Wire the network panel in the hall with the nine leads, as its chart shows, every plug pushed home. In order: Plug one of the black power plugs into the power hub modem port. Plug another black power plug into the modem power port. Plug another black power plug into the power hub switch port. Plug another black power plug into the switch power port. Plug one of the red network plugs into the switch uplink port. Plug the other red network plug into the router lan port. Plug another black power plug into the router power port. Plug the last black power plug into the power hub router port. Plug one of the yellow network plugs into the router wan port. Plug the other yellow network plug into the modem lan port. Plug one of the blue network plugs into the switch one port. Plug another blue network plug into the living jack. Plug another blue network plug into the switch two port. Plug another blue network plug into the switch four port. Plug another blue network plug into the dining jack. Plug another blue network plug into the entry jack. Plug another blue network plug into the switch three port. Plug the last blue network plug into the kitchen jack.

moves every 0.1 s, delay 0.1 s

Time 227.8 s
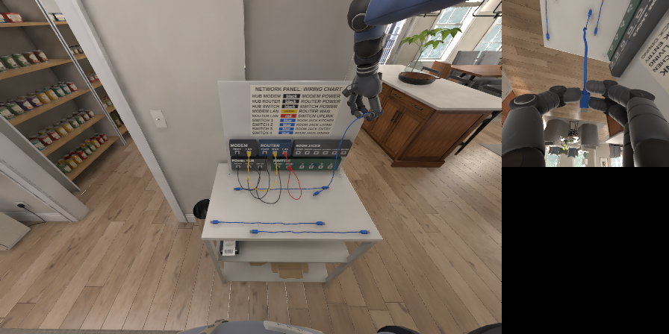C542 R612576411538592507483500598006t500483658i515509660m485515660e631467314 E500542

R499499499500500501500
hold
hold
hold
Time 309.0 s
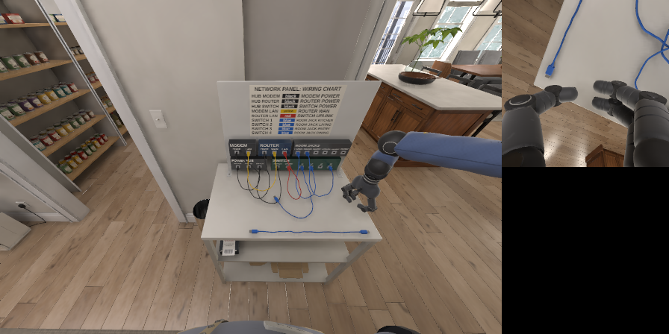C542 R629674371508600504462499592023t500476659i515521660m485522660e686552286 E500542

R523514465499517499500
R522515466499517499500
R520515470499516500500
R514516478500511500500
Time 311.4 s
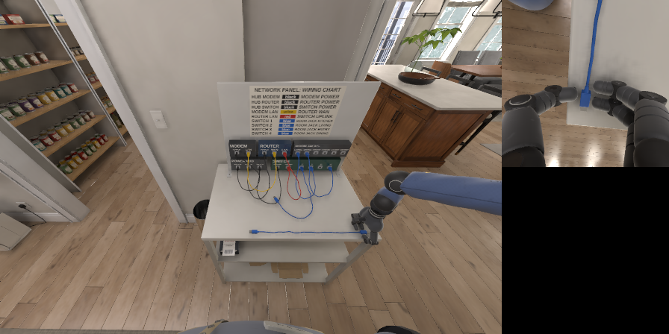C542 R636703352508600501495500600022t500476659i515521659m485522660e688562280 E500542

Ri500496501m500495500
Rt500505500i500496501m500495500
Rt500504500i500496501m500495500
Ri500496501m500495500
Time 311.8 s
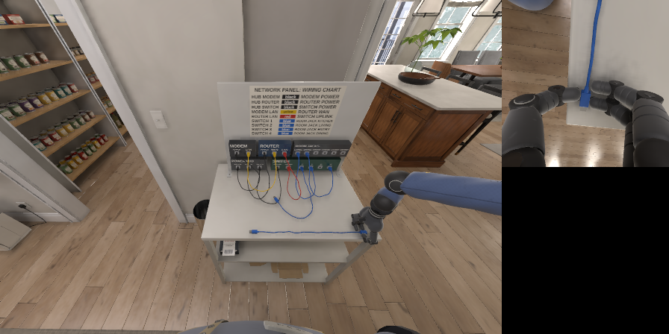C542 R636703352508600501495500600012t500482659i515517660m485517660e688562280 E500542

Rt500498500i500496501m500500499
Ri500495500m500501499
Rt500498499i500495500
Ri500495500
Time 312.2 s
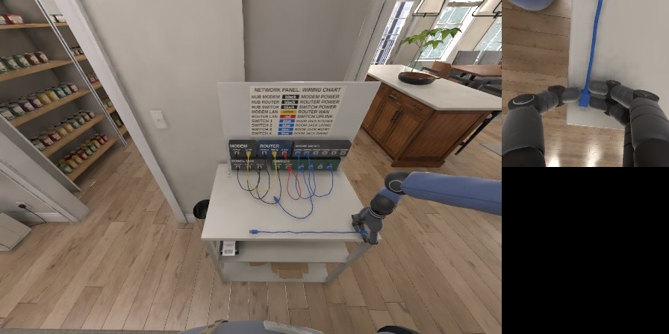C542 R636703352508600501495500600012t500480659i515512660m485517660e688562280 E500542

R499500498i500495500
Ri500499500
Rt500504499m500498500
Rt500506498i500498499m500496499
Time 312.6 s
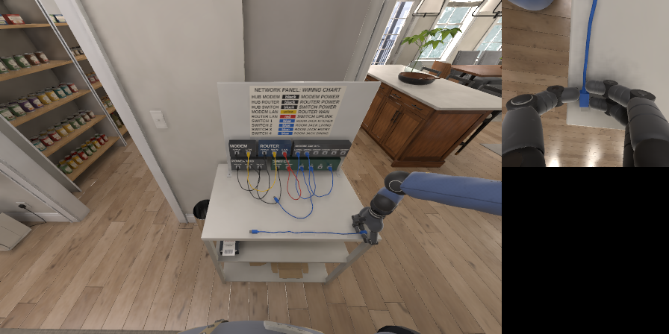C542 R636703352508600501495500600011t500480659i515510659m485517660e688562280 E500542

R500499499t500508497i500496498m500495498
hold
Rm500495498
hold
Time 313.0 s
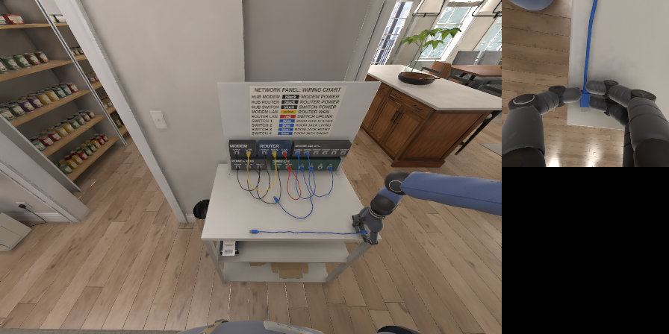C542 R636703352508600501495500600008t500482658i515510659m485516660e688562280 E500542

hold
R499495499t500509495i500493497m500492496
R501490499t500513493i500490495m500489495
R509485501500499499500
R518480503500496500500
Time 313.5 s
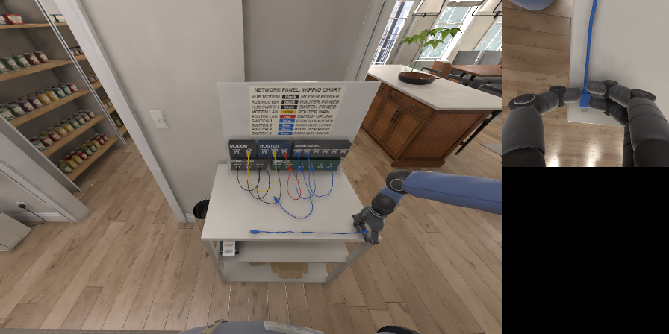C542 R637701352508600501494500600007t500483658i515510659m485516660e688561278 E500542

R524474506500490500500t500513493i500489495
R527470510500485500500m500489495
R523469518500482499500
R517469525500481499500
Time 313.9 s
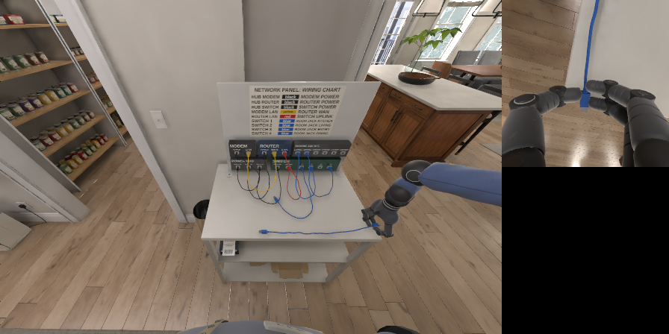C542 R649688358508600503474499597007t500483658i515509660m485516660e691558270 E500542

R504473532500481499500e497491516
R494476538500481499500
R489477539500481499500
R488478537500482500500
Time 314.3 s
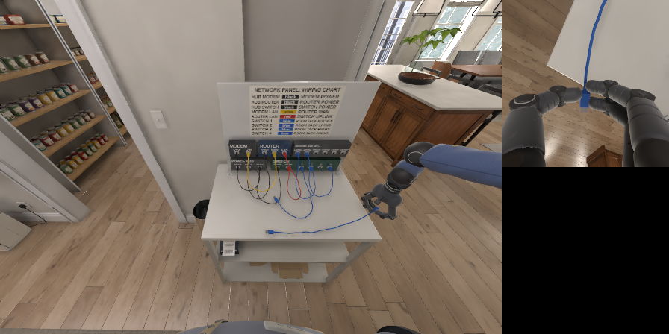C542 R649679371507600505451500587007t500483658i515509660m485516660e689555276 E500542

R488477538501482500500
R489478538501481499500e488490530
R489478538501481500500e487489530
R488477539501481500500e486490530
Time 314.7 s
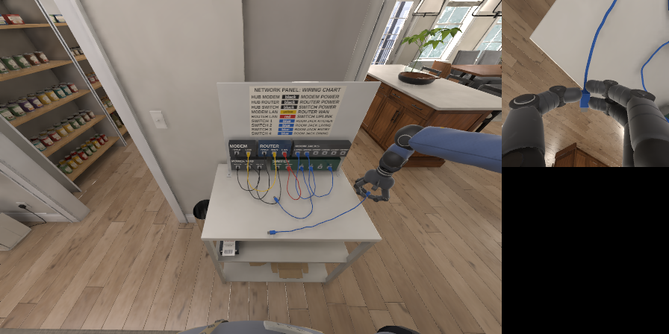C542 R644669390505600507426499567007t500483658i515509660m485516660e683550291 E500542

R489478538501481500500e486491528
R489478538501481500500
R489478538501482500500
R488478538501482500500
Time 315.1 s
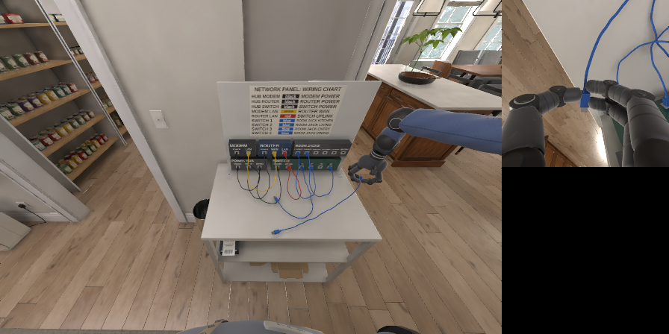C542 R640660407503600509410498543007t500483658i515509660m485516660e677545302 E500542

R489480539501481500500
R491483540500481500500
R493489542500481500500e475494536
R494496541501483500500e475496534
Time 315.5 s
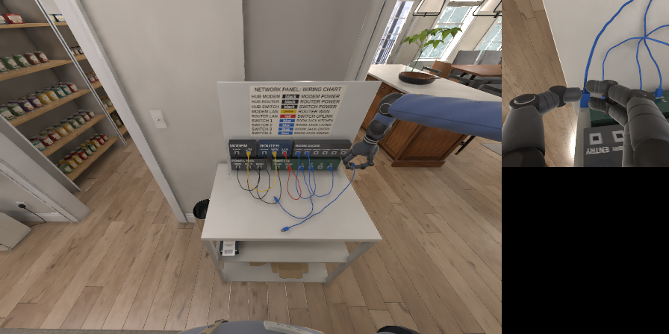C542 R636654425499600509401498516007t500483658i515509660m485516660e668542316 E500542

R497501533501488499500e479500527
R499503523501493499500e483502521
R499501511
R499499502
